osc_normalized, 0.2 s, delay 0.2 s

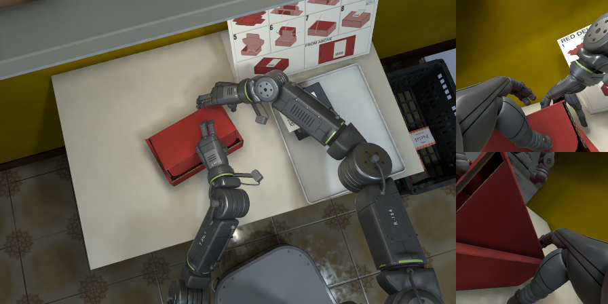R 694 -100 49, 13 23 -96, 50 83 26, 81, tips 13 -10 103, 18 91 103, 6 89 106, -8 33 56, -18 33 50. L 603 -56 133, 55 -33 -77, -84 -15 -53, 59, tips 12 -1 104, 20 -73 105, 5 -72 105, -8 -33 51, -18 -32 49. Base. Camera 376 30 1052, 18 -10 -98, -46 -89 0

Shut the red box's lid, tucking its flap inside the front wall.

[0.000, 0.000, 0.000, 0.000, 0.000, 0.000, -1.00, 0.000, 0.000, 0.000, 0.002, -0.008, 0.001, 0.000, 0.000, 0.000, 0.000, 0.000, 0.000, 0.000, 0.000, 0.000, 0.000, 0.000, 0.000, 0.000, 0.000, 0.000, -0.03, 0.003, -0.007, 0.000, 0.000, 0.000, 0.000, 0.000, 0.000, 0.000, 0.000, 0.000, 0.000, 0.000, 0.000, 0.000, 0.000, 0.000, 0.000]
